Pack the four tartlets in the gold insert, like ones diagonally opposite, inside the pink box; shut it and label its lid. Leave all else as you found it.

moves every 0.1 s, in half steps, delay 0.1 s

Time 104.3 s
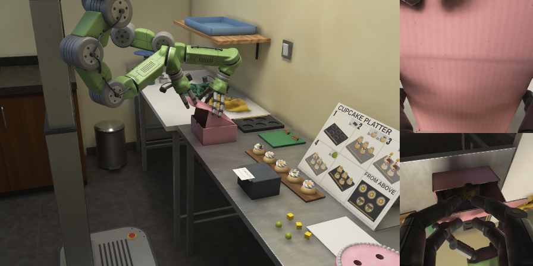C524 R493634637536586536467476591013t518486647i518514646m482515647r482487646e423596556 L513645654460591486466500594126t518589636i518404633m482410636r482587638e463572660

R498546501504502491500 Lt500495503i500509505m500510505r500491504
R505544504504502491500 Lt500498502i500502501m500502501r500498501
R512542505504504491500r500498500 Lt500496503i500504502m500503502r500497502
R517538507504504491500 Lt500504499i500504503m500495499r500507498
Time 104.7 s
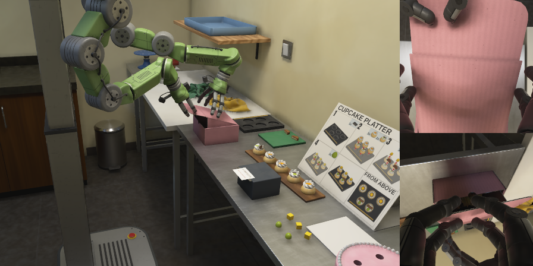C524 R494643638542583537467476591013t518486647i518515646m482515647r482487646e421599553 L513645654460591486466500594126t518584640i518411638m482419641r482580641e463572660

R515528508503502492500 Lt500500501i500507504m500498500r500503500
Ri500500501 Lt500498502i500506504m500501501r500501501
R501500502r500497501 Lt500495504i500506504m500504503r500496503
Lt500495503i500505503r500495503
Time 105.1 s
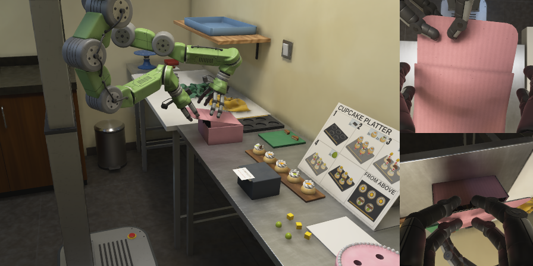C524 R496646639545581538467476591013t518486647i518515647m482515647r482486646e422600554 L513645654460591486466500594126t518582642i518419643m482419642r482582642e463572660

Lt500496502i500506503m500504502r500494503
R497500499r500498502 Lt500496502i500506503m500505503r500494503
Rr500498502 Lm500505503
Li500504501r500496502
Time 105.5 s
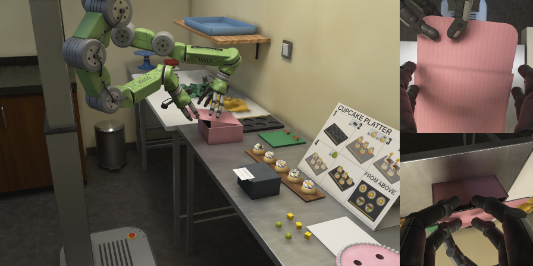C524 R496646639545581538467476591013t518486647i518515647m482515647r482486647e421600554 L513645654460591486466500594126t518577645i518425646m482424645r482575646e463572660

Ri500499499r500497501 Lt500497502i500504501m500505502r500497502
Lt500497502i500506501m500506501r500495501
Lt500495501i500506500r500494500
Lt500495501i500505500m500505500
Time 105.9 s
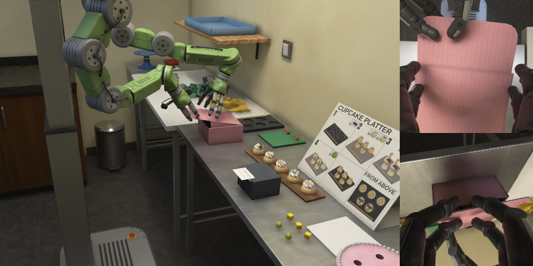C524 R496646639545581538467476591012t518486647i518514647m482515647r482486647e421600554 L513645654460591486466500594126t518573647i518432647m482430647r482570647e463572660

Lt500495500i500504500m500504500r500496500
Lt500496500i500505500m500504500r500495500
Lt500496500m500504500r500495500
Lt500496500i500504500m500504500r500496500
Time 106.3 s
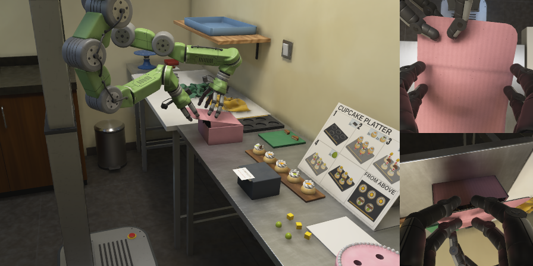C524 R496646639545581538467476591012t518486647i518514647m482515647r482486647e421600554 L513645654460591486466500594114t518567647i518438647m482435647r482563647e463572660

Rr500497501 Lt500496500i500504500m500504500r500496500
Lt500496500i500504500m500504500r500496500
Lt500496500i500505500m500504500r500496500
Lt500496500i500505500m500504500r500496500
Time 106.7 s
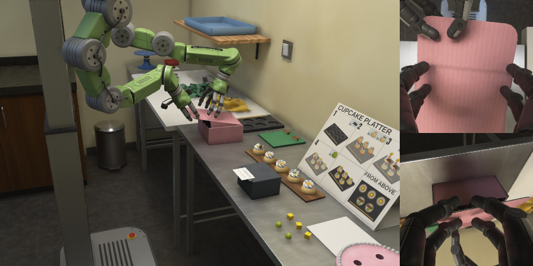C524 R496646639545581538467476591012t518486647i518514647m482515647r482486647e421600554 L513645654460591486466500594103t518562647i518442647m482440647r482559647e463572660

Lt500497500i500505500m500504500r500496500
Lt500497500i500505500m500504500r500495500
Lt500497500i500505500m500504500r500495500
Lt500496500i500505500m500504500r500495500
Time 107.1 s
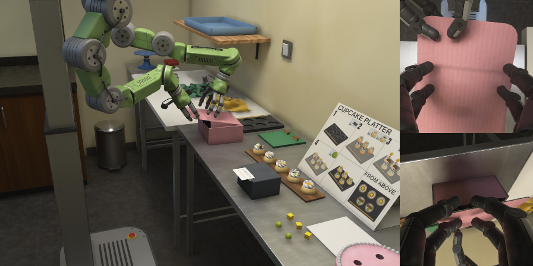C524 R496646639545581538467476591012t518486647i518514647m482515647r482486647e421600554 L513645654460591486466500594093t518557647i518448647m482445647r482553647e463572660

Lt500496500i500505500m500504500r500495500
Ri500501500 Lt500496500i500505500m500504500r500495500
Rr500496501 Lt500496500i500505500m500504500r500495500
Lt500496500i500505500m500504500r500495500
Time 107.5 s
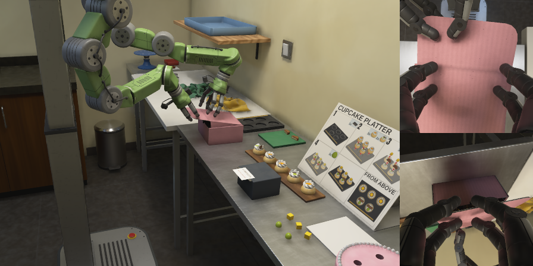C524 R496646639545581538467476591013t518486647i518515647m482515647r482486647e421600554 L513645654460591486466500594082t518552647i518454647m482450647r482548647e463572660

Lt500496500i500505500m500504500r500495500
Lt500496500i500505500m500504500r500495500
Lt500496500i500505500m500504500r500495500
Lt500496500i500505500m500504500r500495500
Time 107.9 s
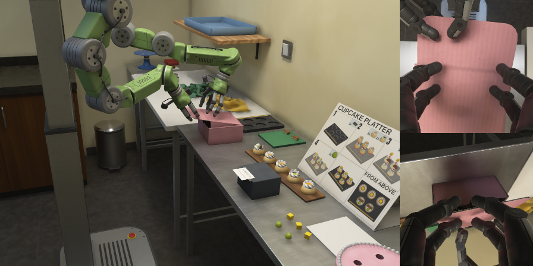C524 R496646639545581538467476591013t518486647i518515647m482515647r482486647e421600554 L513645654460591486466500594070t518546647i518461647m482455647r482541647e463572660

Ri500499500 Lt500496500i500505500m500504500r500495500
Lt500496500i500505500m500505500r500495500
Lt500496500i500505500m500505500r500495500
Lt500495500i500505500m500505500r500495500
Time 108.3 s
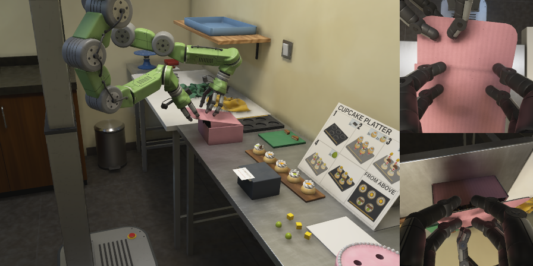C524 R496646639545581538467476591012t518486647i518514647m482515647r482485647e421600554 L513645654460591486466500594060t518542647i518466647m482460647r482536647e463572660

Lt500495500i500505500m500505500r500495500
Rr500497501 Lt500495500i500505500m500505500r500495500
Ri500501500 Lt500495500i500505500m500505500r500495500
Lt500495500i500505500m500505500r500495500
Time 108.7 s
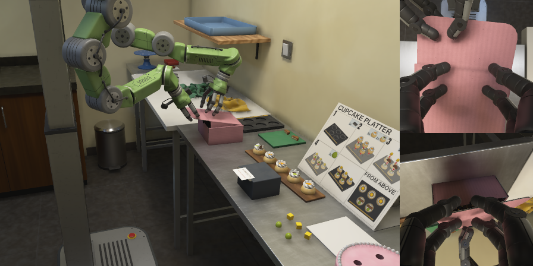C524 R496646639545581538467476591012t518486647i518514647m482515647r482485647e421600554 L513645654460591486466500594048t518536647i518472647m482465647r482530647e463572660

Lt500495500i500505500m500505500r500495500
Lt500494500i500505500m500506500r500495500
Lt500494500i500505500m500506500r500495500
Lt500494500i500505500m500506500r500495500
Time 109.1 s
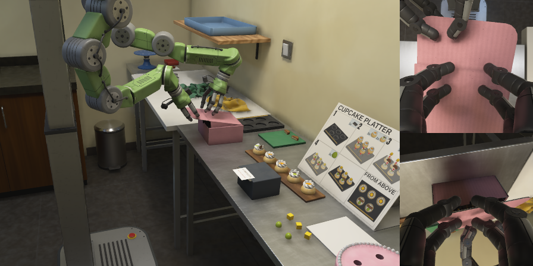C524 R496646639545581538467476591013t518486647i518515647m482515647r482485647e421600554 L513645654460591486466500594035t518529647i518477647m482472647r482524647e463572660

Lt500494500i500505500m500506500r500495500
Lt500494500i500505500m500506500r500495500
Lt500494500i500505500m500506500r500495500
Lt500494500i500505500m500506500r500495500
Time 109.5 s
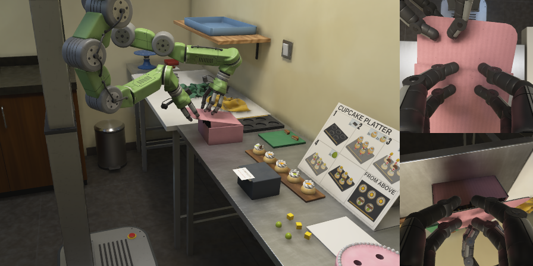C524 R496646639545581538467476591013t518486647i518515647m482515647r482485647e421600554 L513645654460591486466500594022t518521647i518483647m482479647r482519647e463572660

Lt500494500i500505500m500506500r500495500
Lt500494500i500505500m500506500r500495500
Lt500494500i500505500m500506500r500495500
Lt500494500i500506500m500506500r500495500
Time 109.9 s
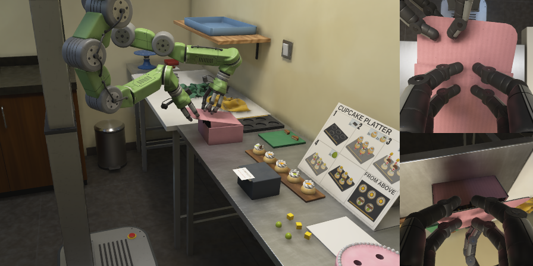C524 R496646639545581538467476591013t518486647i518515647m482515647r482485647e421600554 L513645654460591486466500594006t518512647i518490647m482487647r482512647e463572660

Lt500494500i500506500m500506500r500494500
Lt500494500i500505500m500506500r500494500
R489494497 L503488501t500506500i500492500m500495500r500506500
R474486493 L511470503t500514499i500485499m500488499r500514499
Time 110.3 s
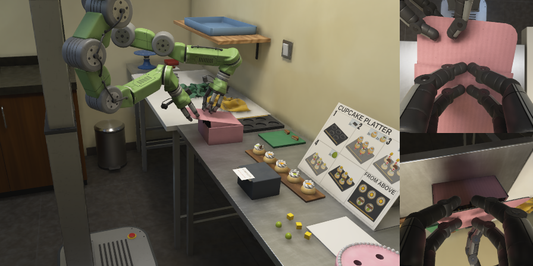C524 R495646638545581537467476591013t518486647i518515647m482515647r482484647e421600553 L514644654460591486466500594006t518511647i518490647m482489647r482511647e463572660

R469468489499502503500r500499500 L518460504502502495500t500518499i500481499m500482499r500519499
R479448486498504505500r500502500 L524466503504506486500t500518500i500480500m500481500r500519500
R493432486496506509500r500502499 L526480502507510478500t500517500i500481500m500481500r500519500
R505424488495506512500 L530488502508512473500t500517500i500481500m500481500r500519500
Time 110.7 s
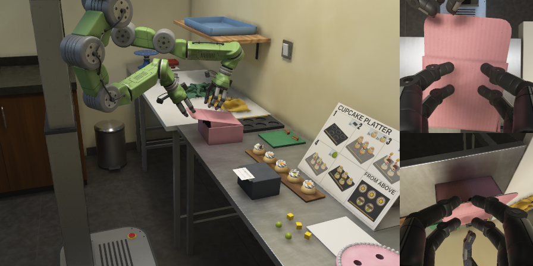C524 R491637636543583536470476592013t518486647i518515647m482515647r482484647e420597551 L519638655467594490470500595047t518532647i518469647m482469647r482531646e463570659

R518422491496506514500 L523494501507508478500t500517500i500481500m500481500r500519500
R530424493498504513500r500501500 L512496501502504487500t500517500i500481500m500482500r500518500
R542428498497500511500 L501498502t500517500i500482500m500482500r500518500
R550430501496498509500 Lt500517500i500482500m500482500r500518500
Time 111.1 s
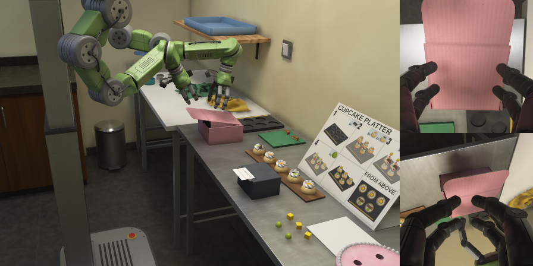C524 R497622634537587533474475593013t518486647i518515647m482515647r482485647e425593560 L523638655477597493474500596092t518554647i518446647m482446647r482554647e460573658

R541446501497498506500 Lt500518500i500482500m500482500r500518500
R520472499 Lt500515499i500482498m500482498r500518498
R504492498 Lt500516495i500483494m500483494r500517494
R497496499500500500500 Lt500515493i500484491m500484491r500516491
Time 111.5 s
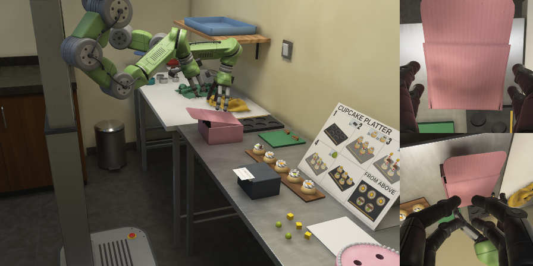C524 R503615634534589532474476594013t518486647i518515647m482515647r482486647e430591565 L523638656477597493474500596126t518576645i518423645m482423645r482577645e460573658

Lt500518488i500482488m500482488r500518488
Lt500517486i500481487m500481487r500520487
Lt500514488i500485490m500485490r500515490
Li500491494m500491494r500509494
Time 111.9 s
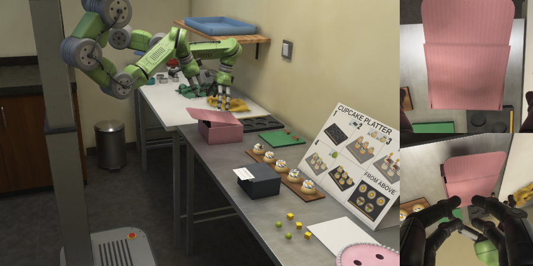C524 R502615634534589532474476594013t518486647i518515647m482515647r482486647e431590565 L523637655477597493474500596126t518598630i518402631m482402631r482599631e460573658

hold
R497500499
hold
hold
hold
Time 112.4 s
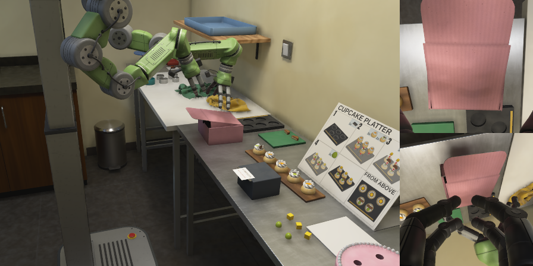C524 R502615634534589532474476594013t518486647i518515647m482515647r482486647e430591565 L523637655477597493474500596126t518601627i518398629m482398629r482602628e460573658

hold
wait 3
L487522498504500491500
L477544494506500481500
L469558494508500476500
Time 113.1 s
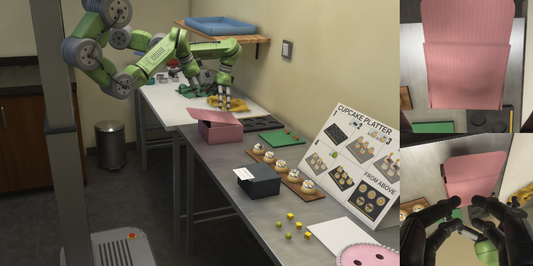C524 R503615634533589532474476594013t518486647i518515647m482515647r482486647e430591565 L522641655480598495474500596126t518601627i518398629m482398629r482602628e454579657

L474552493507500474500
L479550495506500481500
L487542498503500489500
L495536498
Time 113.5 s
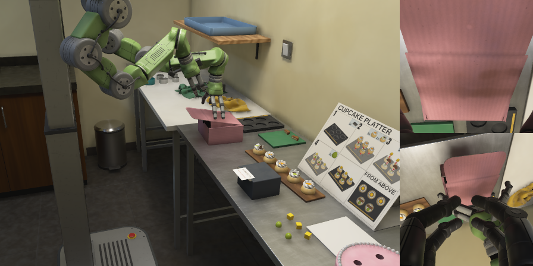C524 R502615634534589532474476594013t518486647i518515647m482515647r482486647e431590565 L517652654496600499474500596126t518601627i518398629m482398629r482602628e443590656

L497530499
L497518499
hold
hold
